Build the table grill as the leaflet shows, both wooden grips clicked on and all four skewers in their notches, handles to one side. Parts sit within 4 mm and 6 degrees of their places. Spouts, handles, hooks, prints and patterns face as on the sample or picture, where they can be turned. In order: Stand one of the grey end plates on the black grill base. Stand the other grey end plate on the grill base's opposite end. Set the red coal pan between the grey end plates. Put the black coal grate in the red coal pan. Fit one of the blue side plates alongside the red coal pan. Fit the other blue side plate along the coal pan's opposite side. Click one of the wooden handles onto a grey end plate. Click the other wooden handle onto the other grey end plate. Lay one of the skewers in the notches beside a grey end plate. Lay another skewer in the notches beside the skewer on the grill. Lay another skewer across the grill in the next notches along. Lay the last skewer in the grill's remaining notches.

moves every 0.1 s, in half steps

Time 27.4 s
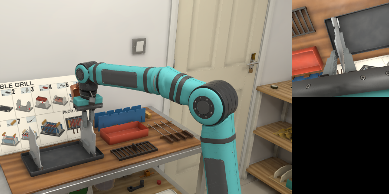C520 R450646565499600499416499446017

R502498500500500500500
R504486499
R504466499
R504440501500506502500
R504418501502516502500
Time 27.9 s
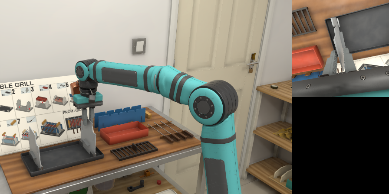C520 R450642565499600499415499447017

R507414507505528503500
R513426514507538503500
R521450522509544502500
R529478533509548502500
R538502543509550502540
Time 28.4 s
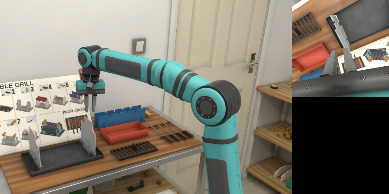C520 R452630568497600504405499469017

R548520553509550502540
R553528559511550502540
R558532562510548500540
R558536564510548500540
R558536564510548498533
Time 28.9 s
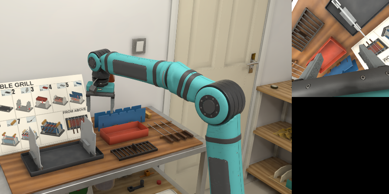C520 R462635580499599511400499504096

R558536564510550498500
R558536562509550496500
R560536561509550496500
R560536561509550496500
R560536561509548496500
